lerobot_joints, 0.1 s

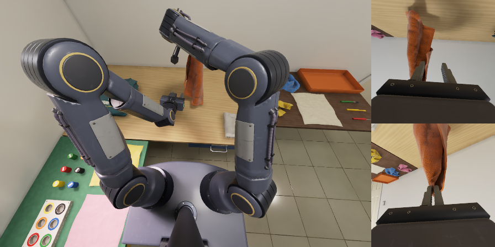R joints -41 48 -6 57 -61 71 78, 647 -13 1209, 68 -37 -64, 48 88 0, 6. L joints -31 32 -9 133 26 -50 -24, 504 74 1033, 91 -13 -40, 14 99 0, 43. Torso joints 548. Base. Head 3 60. Camera 39 5 1545, 49 2 -87, 5 -100 0
{"right_j1.pos": -40.7, "right_j2.pos": 47.9, "right_j3.pos": -5.6, "right_j4.pos": 57.5, "right_j5.pos": -60.8, "right_j6.pos": 70.5, "right_j7.pos": 77.5, "right_grip.pos": 5, "left_j1.pos": -30.8, "left_j2.pos": 32.0, "left_j3.pos": -9.0, "left_j4.pos": 133.0, "left_j5.pos": 26.3, "left_j6.pos": -49.6, "left_j7.pos": -24.4, "left_grip.pos": 39, "t1.pos": 548.2, "forward.pos": 0.0, "left.pos": 0.0, "turn_left.pos": 0.0, "pan.pos": 2.9, "tilt.pos": 60.3}

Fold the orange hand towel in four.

{"right_j1.pos": -40.7, "right_j2.pos": 47.9, "right_j3.pos": -5.6, "right_j4.pos": 57.5, "right_j5.pos": -60.8, "right_j6.pos": 70.5, "right_j7.pos": 77.6, "right_grip.pos": 7, "left_j1.pos": -31.9, "left_j2.pos": 36.9, "left_j3.pos": -8.7, "left_j4.pos": 128.9, "left_j5.pos": 28.6, "left_j6.pos": -52.8, "left_j7.pos": -24.3, "left_grip.pos": 39, "t1.pos": 548.3, "forward.pos": 0.0, "left.pos": 0.0, "turn_left.pos": 0.0, "pan.pos": 3.1, "tilt.pos": 60.3}
